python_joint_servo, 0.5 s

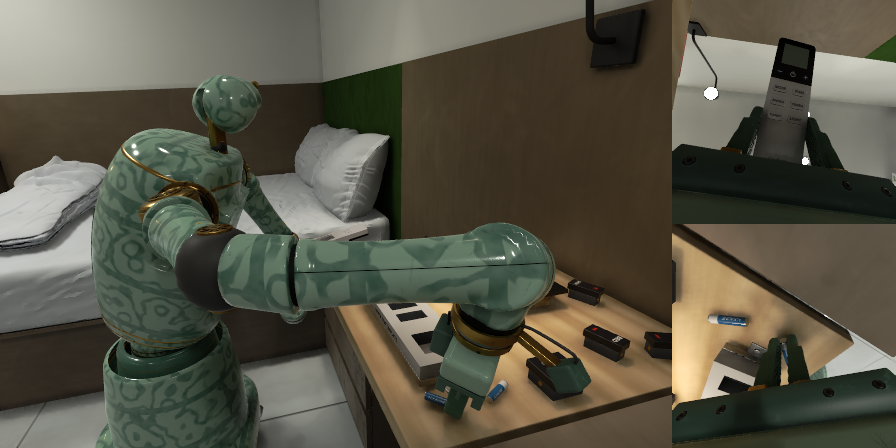R joints 128 68 -103 59 -114 122 -14, 578 -544 361, -7 24 -97, -59 -79 -16, 9. L joints 53 20 -94 96 -63 -141 140, 450 81 334, 53 17 83, -30 95 0, 51. Torso joints 70. Base. Camera 421 -907 718, 5 95 -31, 100 -7 -5
right.servo_j([2.241, 1.186, -1.792, 1.036, -1.993, 2.125, -0.249])
right.gripper.move(0.009)
left.servo_j([0.929, 0.345, -1.639, 1.682, -1.103, -2.461, 2.452])
left.gripper.move(0.051)
torso.move(0.070)
base.move(0.000, 0.000, 0.000)

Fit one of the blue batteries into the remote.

right.servo_j([2.380, 1.230, -1.774, 1.289, -2.081, 2.247, -0.158])
right.gripper.move(0.000)
left.servo_j([0.930, 0.346, -1.639, 1.682, -1.104, -2.461, 2.452])
left.gripper.move(0.041)
